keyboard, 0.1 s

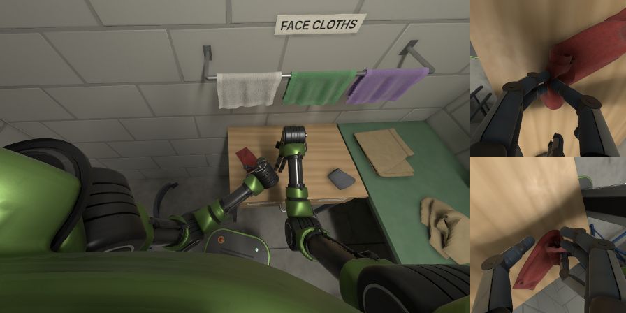R 219 743 376, -12 94 -32, -32 -34 -89, 40, tips 0 -29 145, 12 28 147, -12 28 147. L 126 780 341, 2 99 11, 9 -12 99, 1, tips 0 12 145, 12 -5 148, -12 -6 148. Base. Head 14 60. Camera 1637, 0 87 50, 100 0 0

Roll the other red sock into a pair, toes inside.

R> d4 r1 s1 i2 l1 L> a1 r2 w4 k3 q2 x1
